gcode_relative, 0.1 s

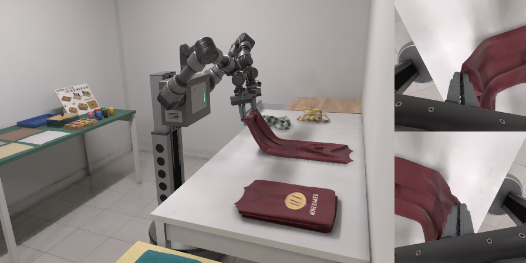R 451 -113 1048, 10 0 -100, -85 -51 -9, 3. L 450 104 1049, 10 0 -100, 85 -51 9, 4. Base. Camera 994 -1818 1495, -42 86 -28, 90 42 -5

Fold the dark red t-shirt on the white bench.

T1 G91 G1 X13.4 Y-0.1 Z10.9 A0.5 B-1.2 C-2.8 S3.1
T2 G91 G1 X13.8 Y0.1 Z10.6 A-0.4 B-1.3 C2.6 S1.4
